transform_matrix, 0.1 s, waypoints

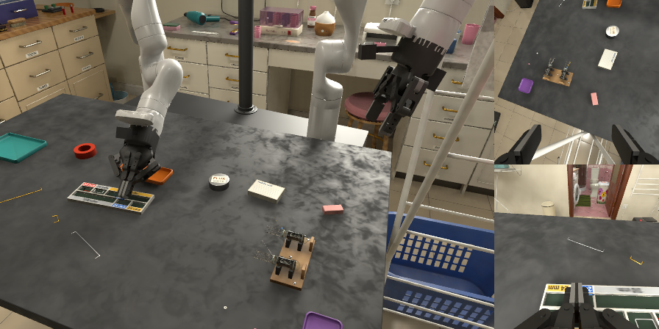R 625 26 42, 81 17 -56, 21 -98 1, 0. L 454 515 242, 30 -26 -92, -91 -37 -19, 85. Camera 1084 545 536, -75 -35 -56, -43 90 1
right matrix: 0.551 0.215 0.807 0.625 0.126 -0.977 0.174 0.026 0.825 0.006 -0.565 0.042; gripper: 0.000
left matrix: 0.290 -0.909 0.299 0.454 -0.891 -0.371 -0.264 0.515 0.351 -0.190 -0.917 0.242; gripper: 0.085

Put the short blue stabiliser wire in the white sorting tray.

right matrix: 0.552 0.218 0.805 0.626 0.127 -0.976 0.178 0.026 0.824 0.004 -0.567 0.042
left matrix: 0.289 -0.909 0.299 0.454 -0.890 -0.370 -0.264 0.515 0.351 -0.190 -0.917 0.242
